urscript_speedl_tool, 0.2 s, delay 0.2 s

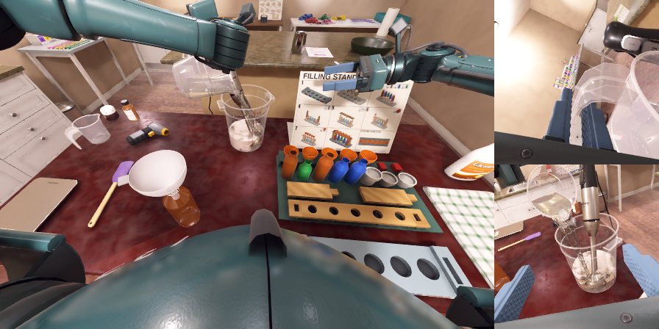R 227 195 483, -91 26 31, 32 0 95, 100. L -125 99 531, -45 6 89, 19 98 3, 12. Base. Head 5 50. Camera 515, 0 76 65, 100 0 0

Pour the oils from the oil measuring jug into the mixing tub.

speedl(in_tool([0.000, 0.000, 0.000, 0.00, 0.00, 0.00]), a=5) # right
rq_move(23) # right
speedl(in_tool([0.058, -0.004, -0.024, 0.12, 0.04, 0.33]), a=5) # left
rq_move(255) # left
set_base([0.000, 0.000, 0.00])
set_head([0.00, 0.00])
